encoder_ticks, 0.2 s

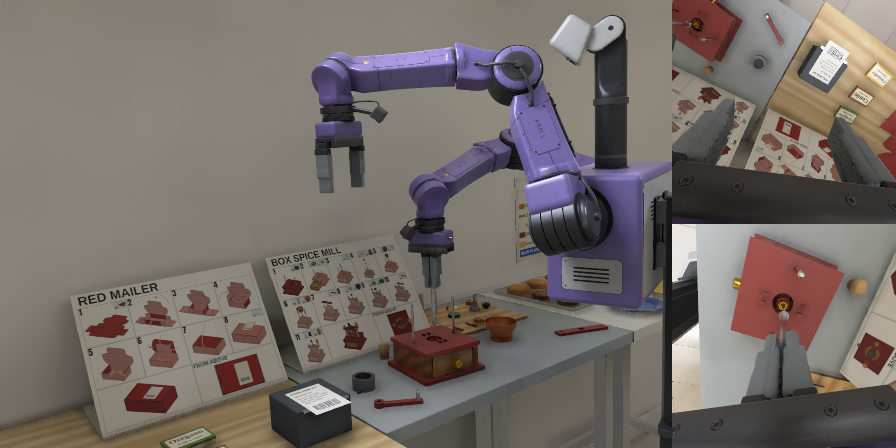R joints 115 2 71 89 91 87 -40, 421 89 208, 0 0 -100, 100 7 0, 7. L joints 164 -13 -33 84 54 -109 5, 467 356 466, 0 0 -100, 0 100 0, 94. Torso joints 828. Base. Camera -265 1341 568, 60 -79 -15, -80 -60 -7
3359,2066,2853,3066,3085,3042,1593,7,3914,1897,1672,3003,2667,813,2100,94,828,0,0,2048

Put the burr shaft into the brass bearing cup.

3352,2060,2850,3062,3081,3035,1600,0,3914,1897,1672,3003,2667,813,2099,94,828,0,0,2048
